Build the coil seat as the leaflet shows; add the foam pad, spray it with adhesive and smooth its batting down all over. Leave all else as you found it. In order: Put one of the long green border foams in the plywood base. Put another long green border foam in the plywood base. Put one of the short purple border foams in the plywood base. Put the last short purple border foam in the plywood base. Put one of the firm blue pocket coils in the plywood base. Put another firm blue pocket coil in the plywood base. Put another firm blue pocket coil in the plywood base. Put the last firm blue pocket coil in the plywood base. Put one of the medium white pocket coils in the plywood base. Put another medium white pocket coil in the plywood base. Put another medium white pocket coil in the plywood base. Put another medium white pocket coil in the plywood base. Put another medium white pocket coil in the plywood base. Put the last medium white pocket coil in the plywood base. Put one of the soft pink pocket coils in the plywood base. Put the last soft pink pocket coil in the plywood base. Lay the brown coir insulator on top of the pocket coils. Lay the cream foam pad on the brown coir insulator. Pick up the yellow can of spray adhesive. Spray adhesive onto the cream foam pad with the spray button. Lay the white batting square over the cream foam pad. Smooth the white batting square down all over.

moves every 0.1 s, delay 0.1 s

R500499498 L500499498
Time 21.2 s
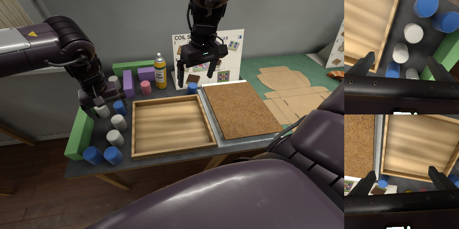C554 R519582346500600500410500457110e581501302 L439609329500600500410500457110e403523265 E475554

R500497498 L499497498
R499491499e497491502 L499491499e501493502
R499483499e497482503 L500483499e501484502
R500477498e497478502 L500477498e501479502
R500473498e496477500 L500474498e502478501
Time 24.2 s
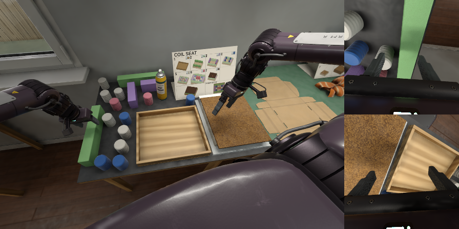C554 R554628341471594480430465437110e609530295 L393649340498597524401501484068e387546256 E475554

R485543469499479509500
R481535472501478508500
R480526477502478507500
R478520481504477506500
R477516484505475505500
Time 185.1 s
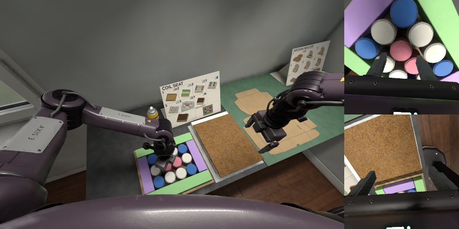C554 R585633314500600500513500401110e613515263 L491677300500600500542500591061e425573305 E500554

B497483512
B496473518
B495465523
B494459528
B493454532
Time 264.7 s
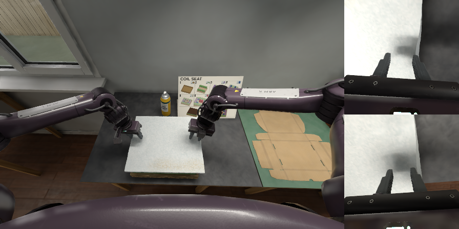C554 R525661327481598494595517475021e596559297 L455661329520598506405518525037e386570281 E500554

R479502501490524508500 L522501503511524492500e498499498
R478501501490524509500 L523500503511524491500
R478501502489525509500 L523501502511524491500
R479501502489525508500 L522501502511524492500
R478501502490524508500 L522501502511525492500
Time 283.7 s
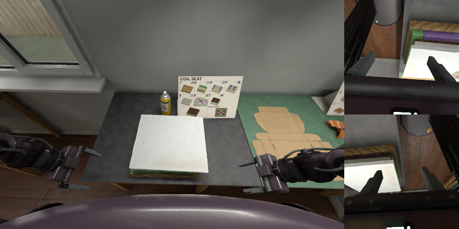C554 R568641276448585503495500400094e626542215 L420641282552585498505499600110e370550217 E500554

R504499498500500500500
L500500500499500500500
hold
hold
hold
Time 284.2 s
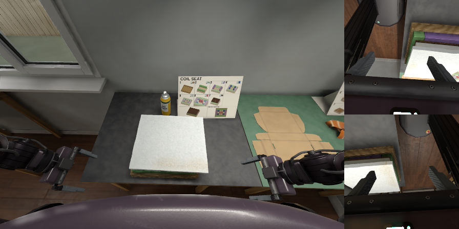C554 R569641275448585503495500400110e625541213 L419641281552585497505500600110e370550216 E500554

L500500498
R501500499
L500500499
hold
hold
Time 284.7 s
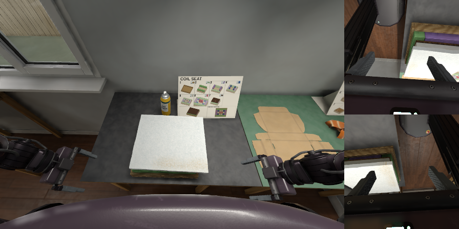C554 R569641276448585503495500400110e625541213 L419641281552585497505500600110e370550216 E500554

R500500498
R494502503500500500460 L507502504500500500460
R483506514500500500460 L519507515500500500460
R473509525500500500460 L530511526500500500460
R467511531 L537514533500500500460
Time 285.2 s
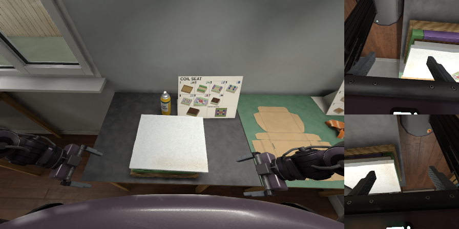C554 R562644282448585503495500400103e628546224 L426644288552585497505500600093e368552227 E500554

R465513533500500500460 L539515535500500500460
R464513532500500500460 L540514534501500500460
R464512530501500500460 L540513533501500500460
R464511529501500500460 L539513531501500500460
R464511530500500500468 L539513532501500500463e517511553
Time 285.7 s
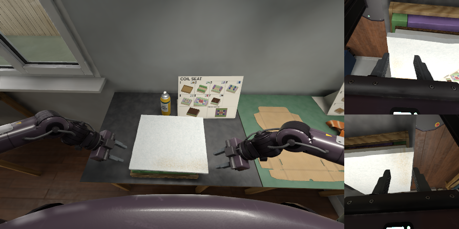C554 R541651299447585502496500400031e628560251 L449652306552585497505500600036e370559256 E500554

R464512531 L539514533
R464512532 L539514534
R465512532e475517544 L538514532
R465511530 L534511528
R465511529 L526508521
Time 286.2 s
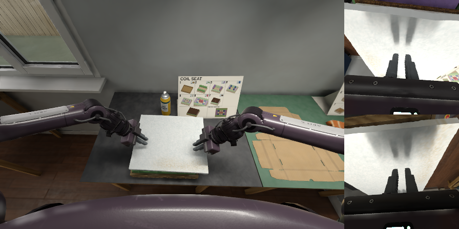C554 R521658317447585502496499400013e615571275 L470660324552585497505500600013e384566280 E500554

R469510525 L516504512
R476507519 L506501504
R485508511 L501504499
R495513504 L499512498
R500517500 L500517498
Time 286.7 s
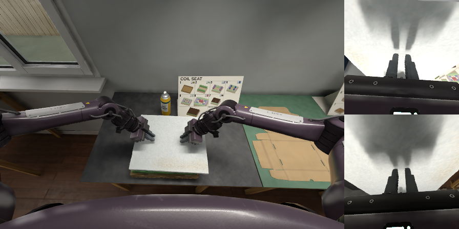C554 R510664327448585502496499400013e605577285 L474664328552585497505500600013e389569285 E500554

R501518499 L501518499
R497513498 L497513498e504503503
R491507497 L490506496500499500500
R486504496500499499500 L484504494499498501500
R483504495500498499500 L481504493499498501500
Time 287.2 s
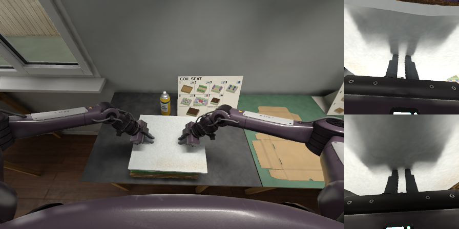C554 R506669327447585502496500400013e600581288 L471669328553585498504500600013e387570285 E500554

R486499496 L484498495
R493489497e498494505 L491489496
R499484498 L497483498
R501482498 L500482499
R501486498 L501486499
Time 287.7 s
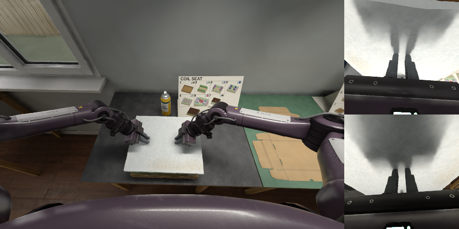C554 R504663325448585502497500400013e601578288 L467663326552585498503500600013e385566280 E500554

R501493498 L501493498
hold
hold
hold
hold
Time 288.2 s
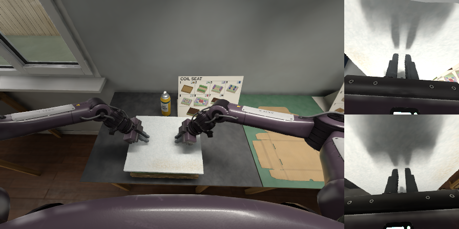C554 R503662326448585502497500400013e601577289 L467662326552585498503500600013e384566280 E500554

hold
L501499499
hold
hold
L512500510500500497500
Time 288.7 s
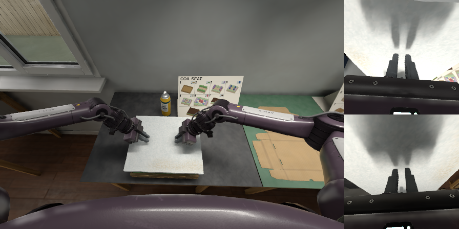C554 R503662325448585502497500400013e601577289 L467661326552585498503500600013e384566280 E500554

R499500502500500501500 L525501522500500494500
R491501517500500505500 L532502528500500492500
R482502532500500509500 L534502529500500492500
R478504538500500511500 L530505527500500493500e528511521
R479507537501500510500 L523510520500500494500e526511517
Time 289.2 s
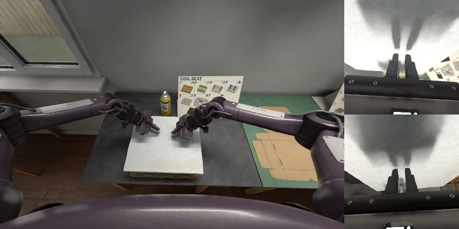C554 R496663337438579501497499400013e594581292 L483663341563577497503501600013e396572291 E500554

R487514522501500506500 L513514510
R498519506 L502517502
R516513498501500498500 L484511498501500501500
R532506497500500496500 L468505498500500504500
R544506498499501494500 L456505500500499507500
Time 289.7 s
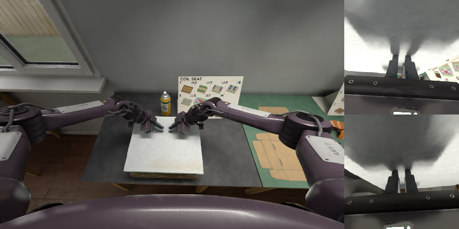C554 R498669344435576502498500400013e591583294 L481669345565576498504500600013e399575293 E500554

R549506498499501492500 L452505502500499508500
R550506498499501492500e519486494 L451505501500499508500
R550506498500501492500 L450505500499499508500e489488495
R549505498500500492500 L453504500499500507500e492488496
R545503497499500492500 L456501500500500507500
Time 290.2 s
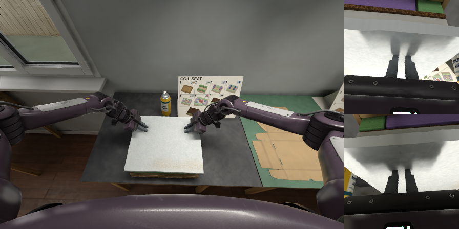C554 R522669344443582502498501400013e602577289 L458669346557582498504500600013e392569289 E500554

R531492498499501494500 L471491499500499506500
R515481498 L486481499
R505484497 L495483499
hold
hold
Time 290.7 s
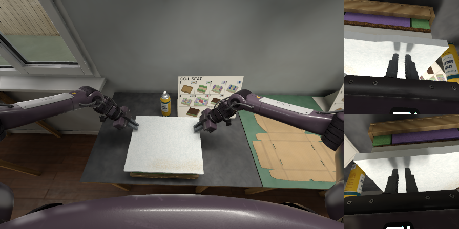C554 R530663343447585502497500400013e607572285 L450663345553585498503500600013e388564285 E500554

hold
R500499499
hold
R500499500
R500498500
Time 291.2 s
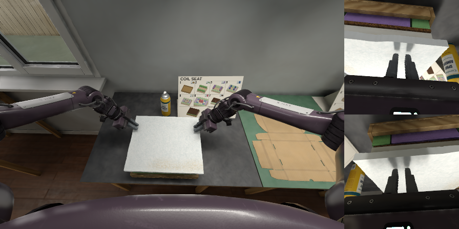C554 R530663343447585502497500400013e606572285 L450663345552585498503500600013e388564285 E500554

hold
hold
hold
R484499504500500502500 L517499503500500498500
R468499510500500504500 L534499508500500496500
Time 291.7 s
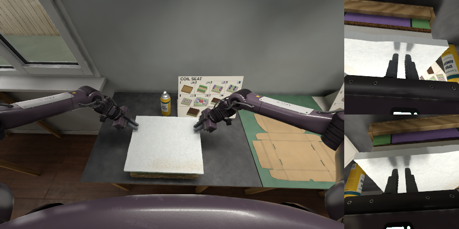C554 R527663344446584502497500400013e605573287 L453663346553584499503500600013e389565286 E500554

R459500514500500505500 L543500512500500495500
R456500516500500506500 L546499513500500494500
R454498515501500506500 L548498512500500494500
R456498514501500506500 L547498511500500494500e529509518
R461502511500500505500 L541502509500500494500
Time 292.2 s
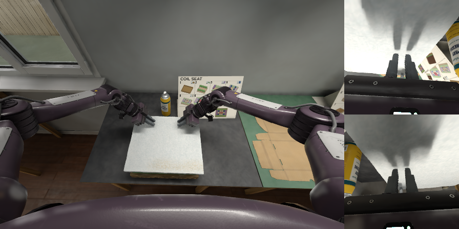C554 R503663352437578501498500400013e589579296 L478663353562578498503500600013e402571295 E500554

R468507509500500504500 L533507508500500495500
R482513505501500503500 L520514504
R497517501 L504517501
R516512499500501498500 L485512499501500502500
R532505497500501495500e511492499 L469505498501500504500
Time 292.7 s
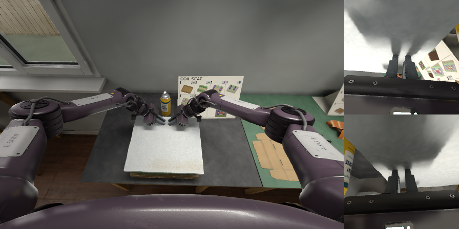C554 R495668356434575502498500400013e581583298 L486669356566575498504500600013e410576298 E500554

R545505497500500493500 L456504499500499507500
R549505498499500493500 L451504501500499508500
R549505498499500493500 L451504501500500507500
R550504498500501492500 L451504501499500507500
R548504497499501492500 L453504500499499508500
